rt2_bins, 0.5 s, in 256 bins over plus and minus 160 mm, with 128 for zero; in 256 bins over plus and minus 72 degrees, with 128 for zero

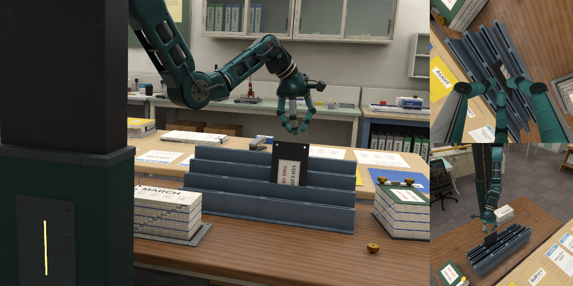R 473 -360 272, 8 -14 -99, -49 86 -16, 23, tips 0 -20 153, 17 10 153, -17 10 152. Base. Camera -790 -456 461, 95 25 -19, 26 -96 4

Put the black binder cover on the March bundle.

0 127 128 128 128 128 128 215 128 128 128 128 128 128 128 128 128 138 128 130
